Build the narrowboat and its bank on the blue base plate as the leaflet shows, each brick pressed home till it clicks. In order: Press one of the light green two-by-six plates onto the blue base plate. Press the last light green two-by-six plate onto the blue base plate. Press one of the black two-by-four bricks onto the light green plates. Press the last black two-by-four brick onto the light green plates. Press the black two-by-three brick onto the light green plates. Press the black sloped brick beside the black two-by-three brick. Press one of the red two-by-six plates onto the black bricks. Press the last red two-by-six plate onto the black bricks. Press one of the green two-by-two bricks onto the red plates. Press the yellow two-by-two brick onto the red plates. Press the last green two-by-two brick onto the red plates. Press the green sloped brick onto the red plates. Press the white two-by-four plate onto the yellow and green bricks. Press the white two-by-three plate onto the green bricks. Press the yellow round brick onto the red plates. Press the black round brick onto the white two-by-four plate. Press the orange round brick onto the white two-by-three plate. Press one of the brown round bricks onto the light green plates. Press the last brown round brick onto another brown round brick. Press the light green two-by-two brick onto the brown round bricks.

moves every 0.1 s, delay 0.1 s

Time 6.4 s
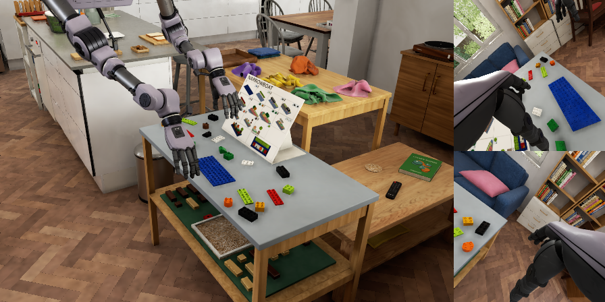C528 R469668548500600500553500415096t515488623i526605624m505606625r484606622l460602603e389583600 L497662651500600500448500585096t515512623i526395624m505394625r484394622l460398603e440599738

hold
R499499497
R494496488499502501500
R485489473497506503500
R474480456496511504500
R464472444495514505500
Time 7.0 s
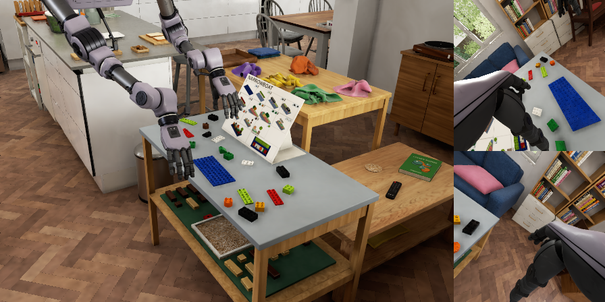C528 R462664537496600497545499411096t515488623i526605624m505606625r484606622l460602603e386584598 L497662651500600500448500585096t515512623i526395624m505394625r484394622l460398603e440599738

R452462433494518505500
R443452431493521505500
R434442432492523505500
R431437441492524505500
R428433450492525504500
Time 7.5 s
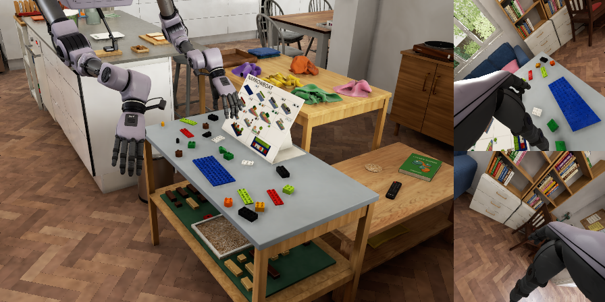C528 R430636501484598487507488401096t515488623i526605624m505606625r484606622l460602603e375586588 L497662651500600500448500585096t515512623i526395624m505394625r484394622l460398603e441599738

R429431460491525502500
R432434472492524500500
R442442484493522499500
R452450492494518499500
R464462498496513499500
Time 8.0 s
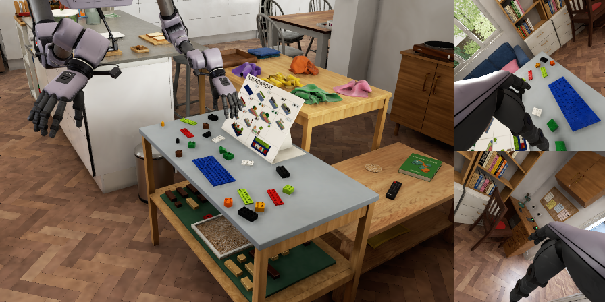C528 R396602487479596481466475409096t515488623i526605624m505606625r484606622l460602603e363585580 L497662651500600500448500585096t515512623i526395624m505394625r484394622l460398603e441599738

R476475500497509499500
R488487500498505500500
R496496500
hold
hold
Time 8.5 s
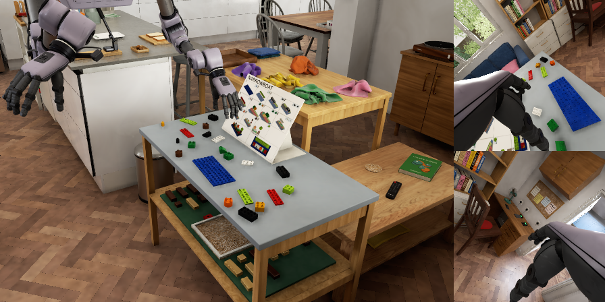C528 R389595487479596480458473413096t515488623i526605624m505606625r484606622l460602603e360585578 L497662651500600500448500585096t515512623i526395624m505394625r484394622l460398603e440599738

hold
L500498505500496500500
L501495512500491500500
L502492522500484500500
L503489530500477500500
L503486537500472500500
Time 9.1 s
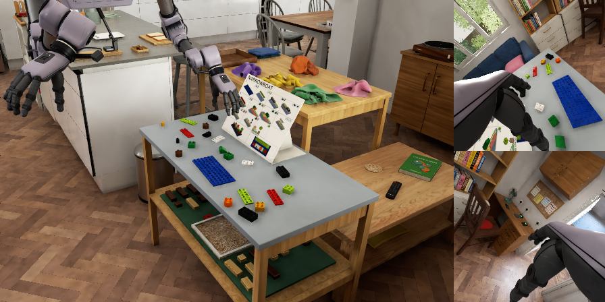C528 R389595486478596480458473413096t515488623i526605624m505606625r484606622l460602603e360585578 L498659658500600500433500574096t515512623i526395624m505394625r484394622l460398603e439594746

L504485539500470500500
L504484541500469500500
L504484540501469500500
L504486535501473500500
L503489529500477500500
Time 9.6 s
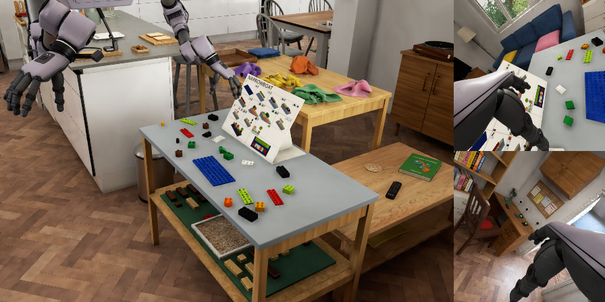C528 R389595487478596480458473413096t515488623i526605624m505606625r484606622l460602603e360585578 L499651679500600500404500527096t515512623i526395624m505394625r484394622l460398603e443581759

L502492521500484500500
L501495513501490500500
L501498506501495500500
hold
hold
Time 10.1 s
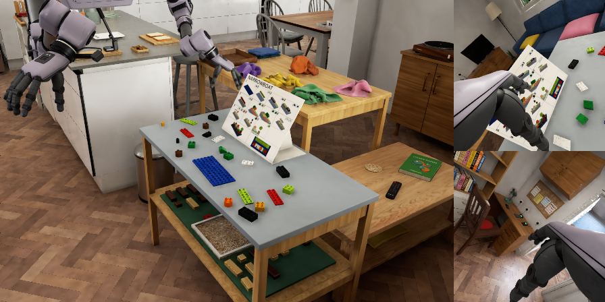C528 R389595487478596480458473413096t515488623i526605624m505606625r484606622l460602603e360585578 L500648687500600500400500505096t515512623i526395624m505394625r484394622l460398603e446576762

hold
R500501500 L500501500
R500506500e500506500 L500506500e498507500
R500513500e500513500 L500513500e499514500
R500518500e500518500 L499518500e499519500
R500522500e500520500 L500522500e496523499
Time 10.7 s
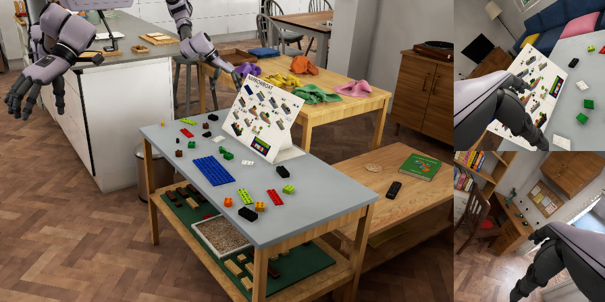C528 R389599487478596480458473413096t515488623i526605624m505606625r484606622l460602603e360590578 L500652687500600500400500505096t515512623i526395624m505394625r484394622l460398603e445581762

R500524500e500521501 L500524500e495525498
R500522500e500520500 L500522500e497522499
R500519500e500519500 L500519500e499520500
R500518500e500519499 L500518500e501519501
R499519500e500520499 L500519500e501519501
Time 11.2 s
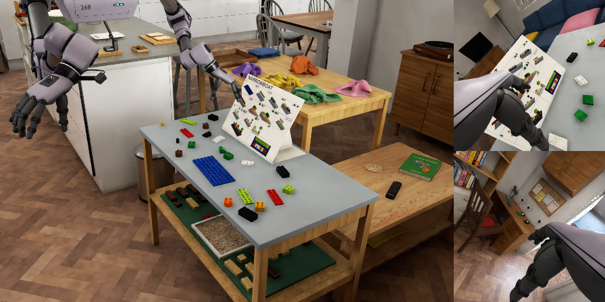C528 R389612487478596480458473413096t515488623i526605624m505606625r484606622l460602603e360601579 L500664687500600500400500505096t515512623i526395624m505394625r484394622l460398603e444593761

R500519500e500519499 L500519500e500520500
R500520500e501519500 L500520500e499520500
R500519500e501519500 L500519500e499519500
R500518500e501519500 L500519500e500519500
R500519500e501519499 L500519500e501520500
